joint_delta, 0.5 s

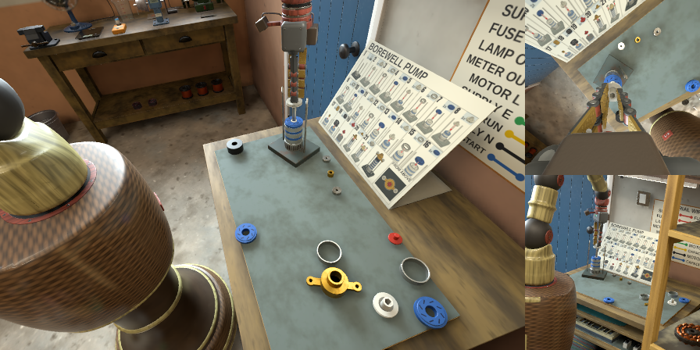R joints 8 19 26 85 0 50 43, 636 -87 213, 0 0 -100, -78 -63 0, 16. Torso joints 299. Base. Camera 218 -561 555, 36 59 -72, 81 -58 -8

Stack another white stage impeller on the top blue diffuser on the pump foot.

R500509510502500479500496
